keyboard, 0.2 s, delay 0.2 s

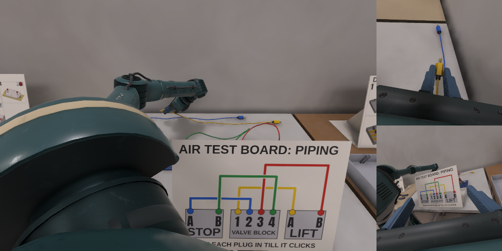R 435 209 -148, -39 10 91, 91 16 37, 110. L -104 462 667, -70 67 24, 33 1 95, 17. Base. Head 55 40. Camera 544, 0 64 77, 100 0 0

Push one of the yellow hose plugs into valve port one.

L> r14 x17
